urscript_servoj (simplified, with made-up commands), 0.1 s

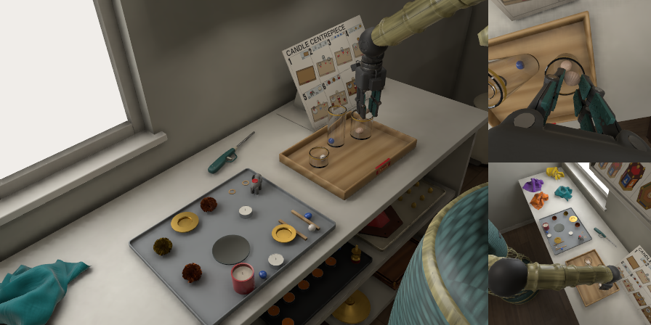R joints 140 39 -3 86 -35 -51 23, 744 -611 107, -1 0 -100, -49 -87 0, 27. Torso joints 605. Base. Camera 3 439 876, 64 -46 -61, -63 -77 -8
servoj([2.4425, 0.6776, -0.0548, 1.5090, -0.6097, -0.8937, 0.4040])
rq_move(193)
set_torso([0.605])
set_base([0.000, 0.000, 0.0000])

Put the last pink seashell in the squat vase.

servoj([2.4420, 0.6769, -0.0538, 1.5086, -0.6092, -0.8946, 0.4042])
rq_move(215)
set_base([0.000, 0.000, 0.0002])
